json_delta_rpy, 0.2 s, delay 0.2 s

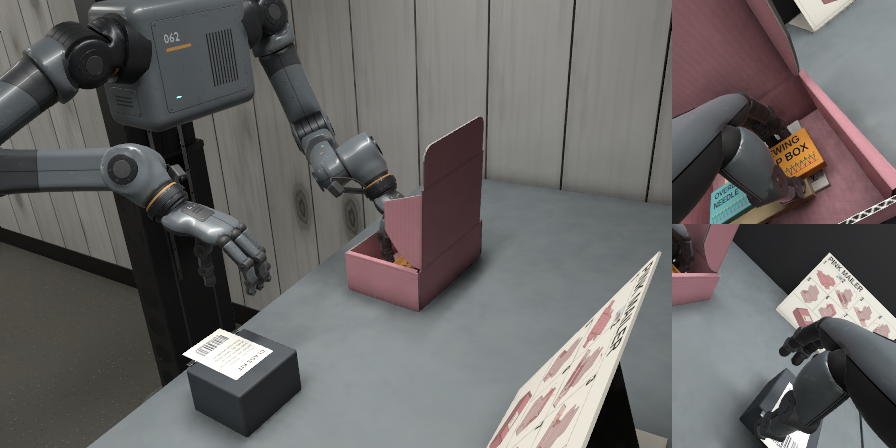R 483 -290 157, 15 5 -99, 94 30 16, 78, tips 17 -1 124, 28 94 125, 6 94 125, -17 94 121. L 565 46 43, 3 -8 -100, -100 -3 -3, 47, tips 17 -16 124, 27 -79 125, 6 -80 124, -15 -79 121. Base. Camera 1158 -808 627, -60 68 -43, 77 63 -8

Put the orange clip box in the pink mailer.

{"right": {"grip": 0.82}, "left": {"position": {"x": 0.0, "y": -0.4, "z": 0.2}, "grip": 0.53, "thumb": {"thumb_x": -0.1, "thumb_y": 1.2, "thumb_z": 0.2}, "index": {"index_x": 0.1, "index_y": -1.6, "index_z": 0.1}, "middle": {"middle_x": 0.0, "middle_y": -1.5, "middle_z": 0.1}, "ring": {"ring_x": 0.0, "ring_y": -1.4, "ring_z": 0.1}}}
